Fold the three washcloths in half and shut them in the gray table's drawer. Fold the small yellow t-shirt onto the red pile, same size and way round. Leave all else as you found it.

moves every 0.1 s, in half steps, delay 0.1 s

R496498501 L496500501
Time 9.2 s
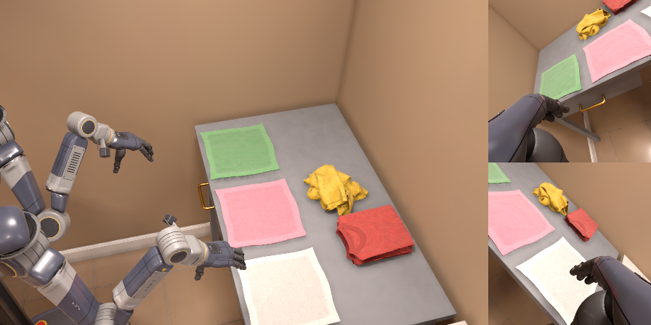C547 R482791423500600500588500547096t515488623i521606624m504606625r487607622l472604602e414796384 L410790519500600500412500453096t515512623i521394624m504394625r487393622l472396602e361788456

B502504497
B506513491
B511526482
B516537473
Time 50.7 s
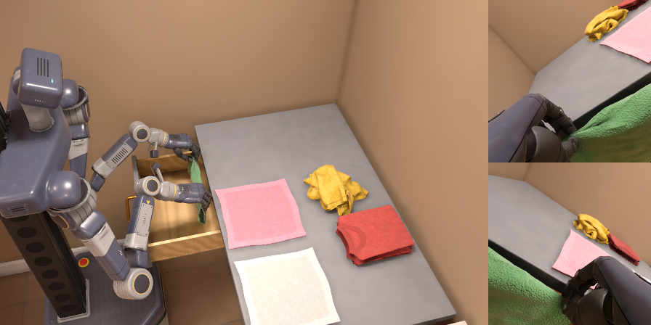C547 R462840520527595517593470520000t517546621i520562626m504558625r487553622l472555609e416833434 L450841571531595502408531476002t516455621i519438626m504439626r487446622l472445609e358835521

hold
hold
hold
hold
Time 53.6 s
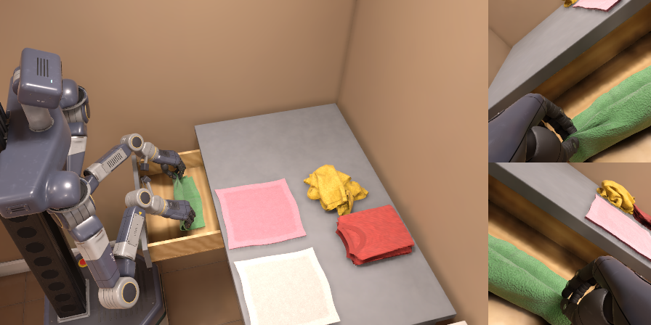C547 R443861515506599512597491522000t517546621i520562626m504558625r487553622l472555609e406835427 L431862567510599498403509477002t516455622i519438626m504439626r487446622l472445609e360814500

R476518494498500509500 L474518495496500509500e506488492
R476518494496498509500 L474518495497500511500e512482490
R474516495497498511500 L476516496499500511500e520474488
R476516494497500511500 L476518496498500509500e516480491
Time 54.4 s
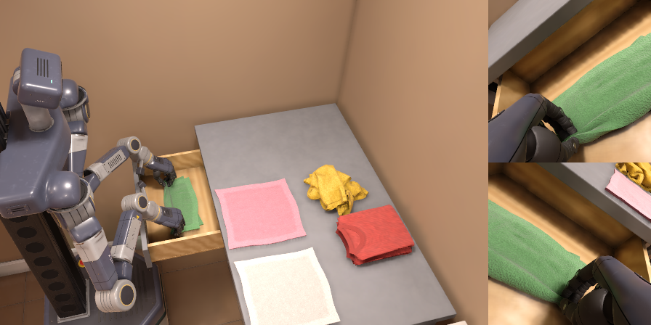C547 R433869513492599509597506524000t517546621i520562626m504558625r487553622l472555609e404834425 L420869564495600494403494477002t516456622i519438626m504439626r487446622l472445609e363808496

R473508493498500507500 L474510495498502507500e499492496
R476510494498498507500 L474510495498502507500e505488495
R483508499 L482510497499500504500e505490495
Lr500501500
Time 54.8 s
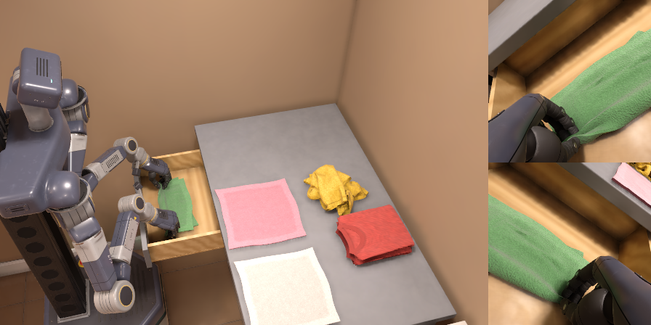C547 R428870512488599508597509524000t517546621i520562626m504558625r487553622l472555609e404833424 L416870563492599493403491477002t518456622i522439626m504440626r487446622l472445609e363806495

R496506499 Lm500511496
hold
R496504501
R498498501 L494500502
R498490501 L494492502
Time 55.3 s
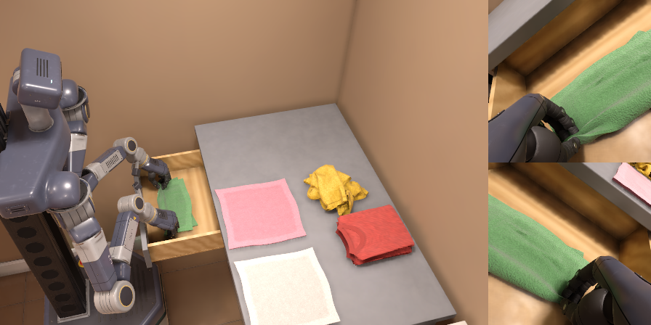C547 R428870512488599508596510524000t517545621i520562626m504558625r487553622l472555609e404834424 L416870563492599493403490477002t518456622i522439626m504440626r487447622l472445609e363806495

R498490501t501515494i500484495m500494498r500501500l500501500 L496494501t500484493i498515495m500509497r500499500l500499500
Rt499499500i501493497m500500499r500506500l500506500 L498496501t498499499i499506497m500502498r500494500l500494500
Rt498488503i501499499m500504500r500507499l500507500 Lt497510502i499500499m500498499r500493499l500493500
R498498501t498486503i501500499m500504500r500508500l500507500 Lt497512502i500499499r500492500l500493500
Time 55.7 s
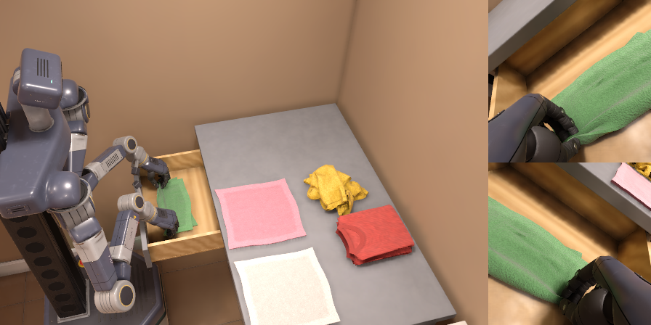C547 R428869511488599508596510524003t517542622i521560625m504559625r487558622l472560609e404834424 L415869563491599493403490477005t517459623i521439626m504440625r487442622l472440609e363805495

Rt498486502 Lt497512502r500495500l501495500
hold
Rt500498500l501501500 Lt500501500
Rt500498500i500504500m500504500r500504500l501504500 Lt500502500i500496500m500496500r500496500l500496500
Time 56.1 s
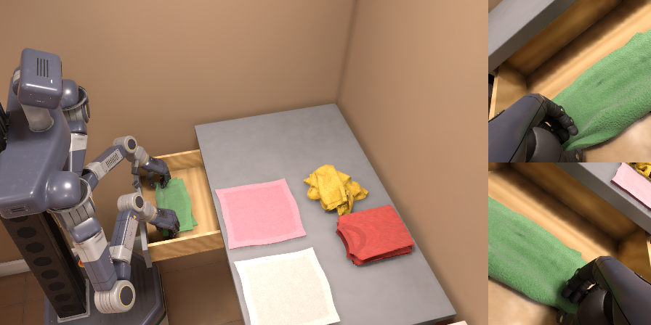C547 R428868511488599508596510524018t515529624i521562625m504562625r487562622l472564609e404834424 L416869563491599493403490477017t514470624i521438625m504438625r487437622l473436609e363805495

hold
R498498501 L498498501t500502500
hold
Rt500496500i500504500m500504500r500504500l500504500 Lt501504500i500496500m500496500r500496500l500496500
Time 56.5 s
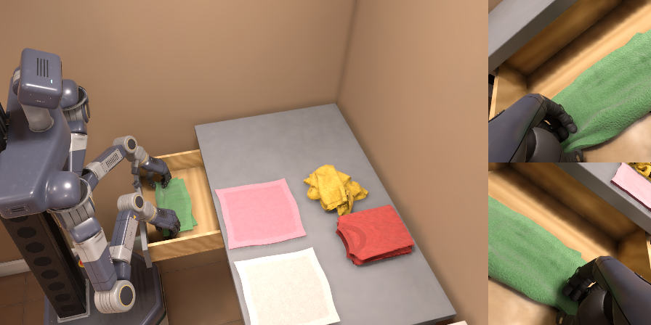C547 R428868511488599508596510524023t515528624i521565625m504566625r487566622l473567609e404834424 L415869563491599493403490477022t514472624i521435625m504435625r487434622l473432609e363805495

Rl500504500
hold
hold
R499496502l500501500 L500496500
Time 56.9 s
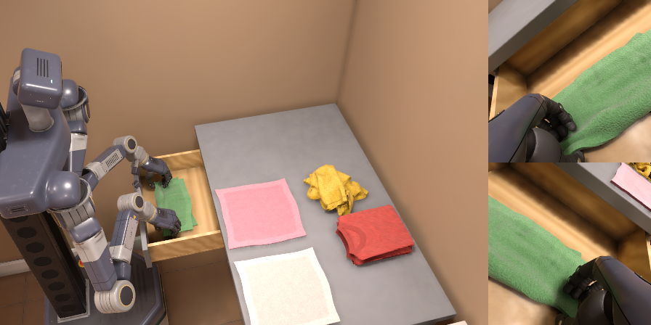C547 R428868511488599508596510524030t515525624i521569625m504569625r487570622l473571609e404834424 L416868563491599493403490477029t515475624i521431625m504431625r487430622l473428609e363805495

R501480502 L502480501
R502464501 L503464503
R505458503 L503460503
R507456502t500496500i500504500m500504500r500504500l500504500 L505458503t500504500i500496500m500496500r500496500l500496500
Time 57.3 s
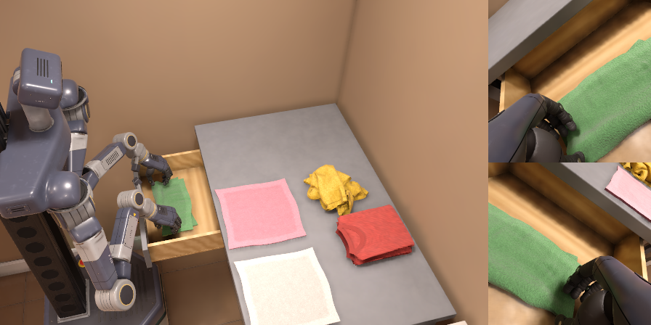C547 R429861512488599508596510524030t515524624i521569625m504569625r487570622l473572609e404835427 L417861563491599493403490477030t515475624i521431625m504431625r487430622l473428609e365803494

R511450501501500498500 L510450499501500498500
R513442501501502496500 L514440498501500496500
R514438498500502494500t500495500i500505500m500505500r500505500l500505500 L516436500500500494500t500505500i500495500m500495500r500495500l500495500
R515436500502500491500i500503500m500503500r500503500l500503500 L516438500500500494500i500497500r500497500l500496500
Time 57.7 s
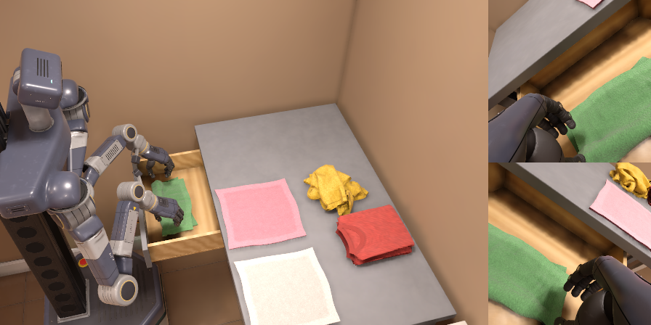C547 R432850512490599509597508524039t515520624i521574625m504574625r487574622l473576609e405838435 L420850563494600494403493477038t515480624i521426625m504426625r487426622l472424609e368800493

R516436500502500491500t500493500i500507500m500507500r500507500l500506500e538494531 L516438500502500493500t500507500i500493500m500493500r500493500l500494500e517474493
R516438500502500493500t501497500i500503500m500503500r500503500l500503500e552484529 L516438500502500491500t500503500i500497500m500497500r500497500l500497500e517470493
R516438500502502493500t501492500i500508500m500508500r500508500l501505500e558478528 L516438498500500492500t500508500i500492500m500493500r500492500l501495500
R515442500500502494500 L515442500500500494500r500495500
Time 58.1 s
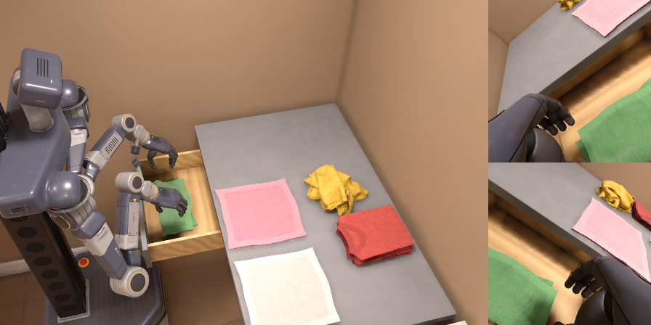C547 R436836511496599510597502523051t515514624i521580625m504580625r487580622l473582609e415836441 L424836563500600494403498477050t515486624i521420625m504420625r487419622l472418609e372794492

R509462502501500496500t500495500l500503500 L508464500
Rl499503500 Ll500497500
hold
L496500501
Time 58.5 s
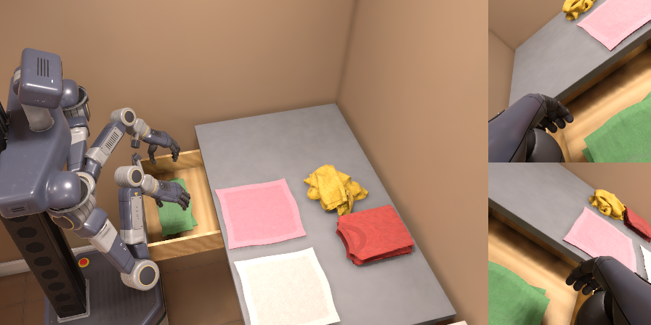C547 R437831511498599511597500523060t515509624i521584625m504584625r487585622l472586609e419834443 L425832563501600495403500477060t515491624i521416625m504416625r487416622l473414609e373792492

hold
hold
L499500502
R499502502 L499500502
hold
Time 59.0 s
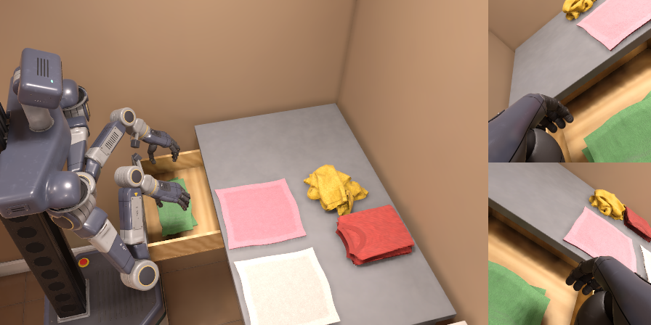C547 R438831511498599511597500523060t515509624i521584625m504584625r487585622l472587609e419834443 L425832563501600495403500477060t515491624i521416625m504416625r487416622l473413609e374792492

hold
hold
R505528505t500503500i500498500m500499500r500498500l500498500 L506530507t500496500i500502500m500501500r500501500l500502500
R511556509t500509500i499495500m500498500r500496500l500497500 L511558511t500490500i499505500m500502500r500503500l500504500
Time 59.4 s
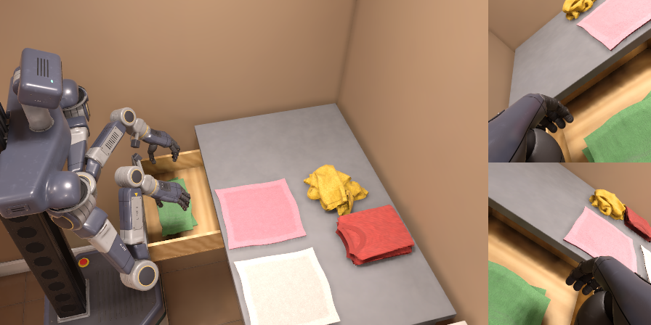C547 R438834512498599510597500523060t515510624i521584625m504584625r487585622l472586609e417835442 L426834563501600495403500477059t515490624i521416625m504416625r487416622l473414609e374794493

R513566511t500503500i500498500m500499500e444520470 L512568513t500497500i500502500m500501500
R511566511t500511499i500494500m500496500r500496500l500497500e451512472 L513566511t501489499i500506500m500504500r500504500l500503500
R511568509t499500500i500498500e458510474 L513566511t500501500i500502500
R513566509t500506500i500496500m500498500r500496500l500496500e469506478 L511566511t500495500i500503500m500502500r500504500l500503500
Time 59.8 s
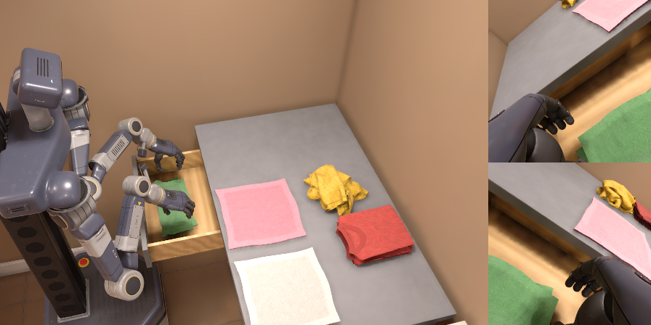C547 R441849514497599510597500523046t515519624i521579625m504581625r487580622l472582609e405838436 L429849566501600494403500477045t516481624i521421625m504420625r487420622l473418609e374801495

R513562509t501514498i500492499m500495499e478500479 L511564511t500487498i500508499m500504499
R508558508t500501500i500499500m500499500e485496483 L511558509t500498500i500502500m500501500
R504550507t500495500m500497500 L507550509t500504500m500503500
R503542503 L504542505
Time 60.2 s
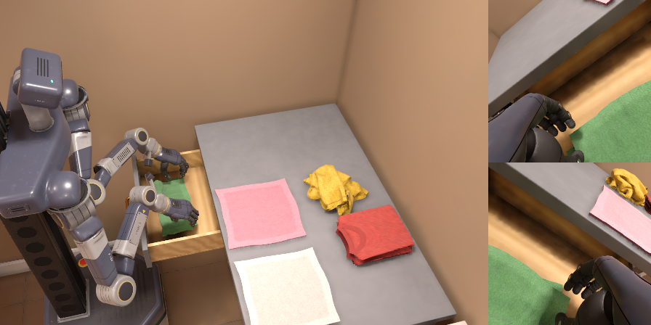C547 R444862516498599510597500523041t515522624i521576625m504578625r487577622l472579609e402838432 L432862568501600495403500477039t515478624i521425625m504422625r487422622l473420609e374808498

R501534502i500501500 L501534502
R500528500 L498530501
R498526499 L498526499
R498522501 L498520501
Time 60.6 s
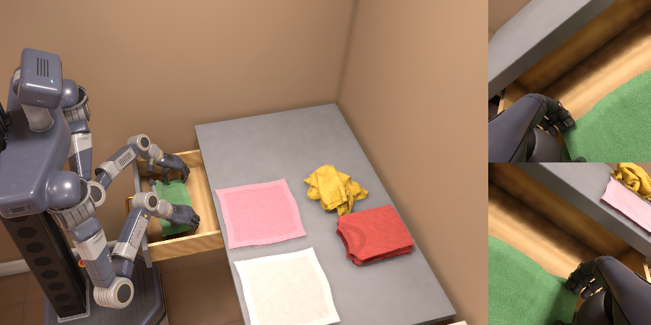C547 R444869516498599511597500523045t515517624i521577625m504577625r487577622l472579609e401837430 L432870568501600495403500477044t515483624i521424625m504423625r487422622l473420609e372810500

R498512501 L498512501
hold
hold
Lt500501501
Rt500503500i500497500m500498500r500497500l500497500 Lt500498500i500502500m500502500r500503500l500503500
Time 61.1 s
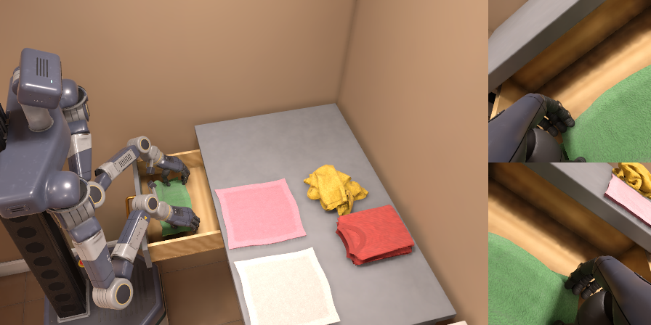C547 R444870516498599511597500523045t515517624i521577625m504577625r487577622l472579609e401837429 L432871568501600495403500477044t515483624i521424625m504424625r487422622l473420609e372811500

Rt501511499i500494500r500494500l500494500 Lt500490499i500505499r500506500l500507500
Rt502523495i500489498m500494499 Lt501479495i500511498m500505499r500506500
Rt502531491i499485496m500492498r500496500l500496500 Lt502472493i499514497m500507498r500505500l500505500
Rt502525492i499486497m500491498r500496500l501496500 Lt502476493i499513498m500508499r500504500l500503500
Rt501512497r500495500l501495500 Lt501487496m500507499r500505500l500505500
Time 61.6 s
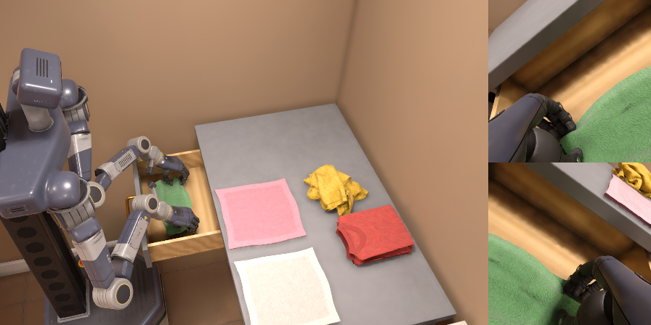C547 R444871516498599511597500523013t517540619i521565623m504570623r487571622l472573609e401837429 L432871568501600495403500477015t516462620i521435623m504430624r487429622l473427609e372811500

Rt500499502i500496500m500497501r500494500l500494500 Lt500498500i500505499m500504500r500506500l500506500
Rt499495503i500497500m500498501r500494500l500494500 Lt499502502i500503500m500502501r500506500l500506500
Rt499492503i500498500 Lt499504502i500502500l500504500
Rt499493503i500499501 Lt499505502i500501500
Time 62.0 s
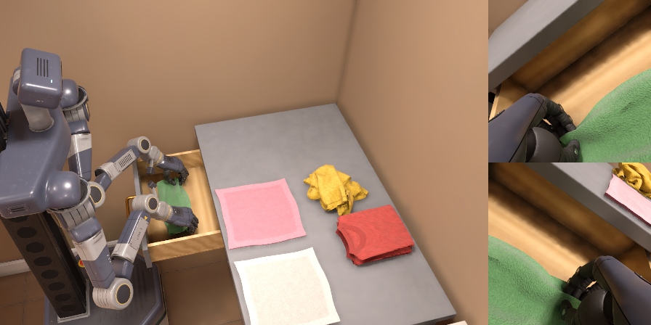C547 R444871516498599511597500523009t516541620i521563624m504566624r487564622l472566609e401837429 L432871568501600495403500477011t517461621i520436624m504434624r487436622l473434609e372811500

Rt499491503i500502501m500501501r500502500l500502500 Lt499508503i500499501m500499501r500498500l500498500
Ri500504501m500502501r500499500l500499500 Li501497501r500501500l500501500
Rt500500501i500501500m500500501 Lt499502501i501500500m500501500
Rt500504500i500499500m500499500 Lt500496499i500503499m500503499r500503500l500503500
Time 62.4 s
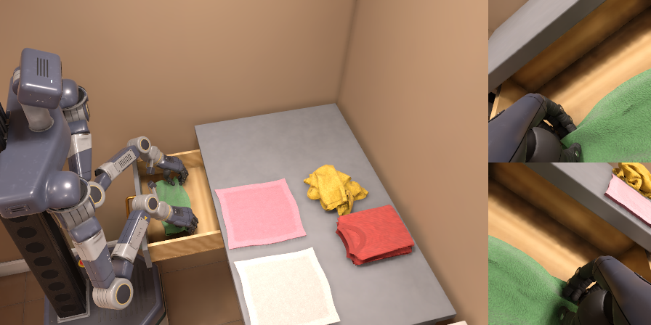C547 R444871516498599511597500523017t516534623i521564625m504566624r487564622l472566609e401837429 L432871568501600495403500477016t516465623i521435625m504433625r487436622l472435609e372811500

Rt500503500i500499500 Lt499498500i500503500m500502500
Rt500509497i500495499m500497499r500499500l500499500 Lt500491498i500505499m500503499
Rt501517493i500490497m500494498r500498500l500498500 Lt501482493i500510497m500505498
Rt502523490i500487496m500493498 Lt502477490i499513495m501507497r500501500l500501500
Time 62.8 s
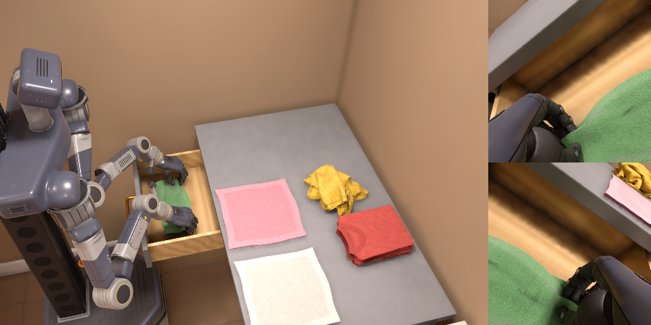C547 R444871516498599511597500523010t516539622i521562624m504564624r487562622l472564609e401837429 L432871568501600495403500477011t516462622i521437625m504436625r487439622l472437609e372811500

Rt502519491i500488496m500494498 Lt502478490i499513496m501507498
Rm500495499 Lr500501500l500501500
Rt502518492i499487496m500495499r500499500l500499500 Li500513496r500501500l500501500
Rr500498500 Lt502479490i499514495m500506498r500502500l500502500
Rt502518491m500494498l500498500 Lm500507498
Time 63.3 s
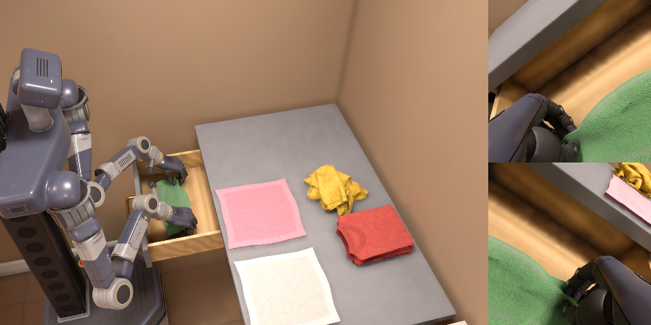C547 R444871516498599511597500523002t516544621i521561624m504561624r487559622l472561609e401837429 L432871568501600495403500477005t517458622i520438624m504439624r487441622l472439609e372811500

Rt502519491i500485495r500498500l500498500 Li499515495
Rm500493498l500498500 Lr500501500l500501500
Lt502479490
Rt502520490r500499500l500499500 Lr500501500l500501500
Rl500499500 Lt502478490i500515495m500507498
R498496501i498485495m501494498r500499500 L498496501r500501500
R496486501 L496486501i500516495m500507497l500501500
R496478501r500499500 L496480499t502477489m500508497r500501500
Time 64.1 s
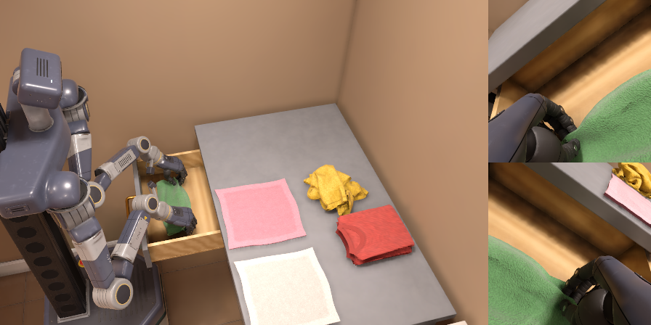C547 R444869516498599511597500523001t517544621i521560625m504559624r487557622l472558609e401837430 L432870568501600495403500477004t517458622i521438625m504440625r487443622l472441609e372811500

R494476500t502521489i499484494m500493497r500499500l500499500 L496476499i499517494r500501500l500501500
R494474500i500484494 L496474499r500502500l500501500
R496474499r500499500 L494474502
R496476499 L494476500
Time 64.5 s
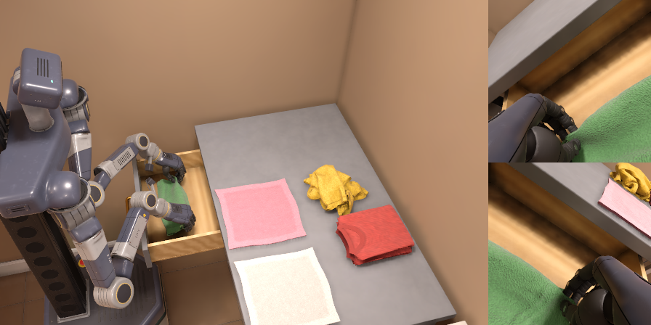C547 R443865516498599511597500523000t517544621i521560625m503559624r487556622l472558609e401838431 L431865568501600495403500477004t518459622i522439625m503441625r487444622l472442609e372809499

R496476499m501494498 L496476499t501476489e507486494
R496480499 L496482499l501501500
R496490501 L496490501m501508497
Rt502522489 Lt501476488i498518494r500501500
